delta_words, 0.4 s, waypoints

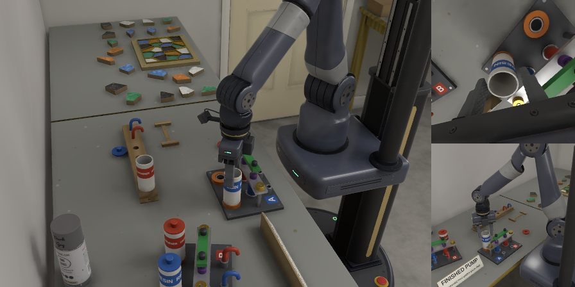R 56 703 875, 1 100 0, 28 -1 96, 52. Base. Camera 808, 1 57 82, 100 -2 0

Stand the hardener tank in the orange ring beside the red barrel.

R left 25 up 32 away 5 ccw 3 B500500500
